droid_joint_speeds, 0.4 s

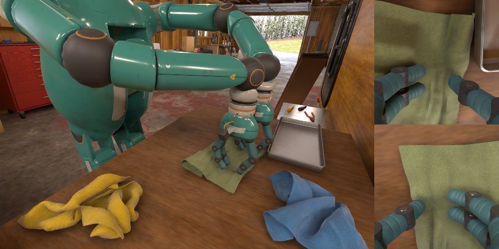R joints 76 28 -65 67 73 -86 -122, 534 -74 829, -1 0 -100, -99 11 1, 26, tips 0 -22 146, 12 21 147, -12 21 147. L joints 98 25 -106 60 -70 63 44, 546 48 830, 0 -1 -100, 99 -10 0, 26, tips 0 22 146, 12 -20 146, -12 -21 147. Torso joints 483. Base. Camera 655 -511 1138, -47 78 -41, 85 53 3

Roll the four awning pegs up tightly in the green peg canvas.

[-0.02, -0.03, -0.01, -0.10, -0.02, 0.05, -0.08, 0.80, 0.000, 0.000, 0.000, 0.000, 0.000, 0.000, 0.000, 0.000, 0.000, -0.06, -0.10, 0.01, -0.18, 0.01, 0.01, -0.08, 0.79, 0.000, 0.000, 0.000, 0.000, 0.000, 0.000, 0.000, 0.000, 0.000, 0.000, 0.000, 0.000, 0.000]
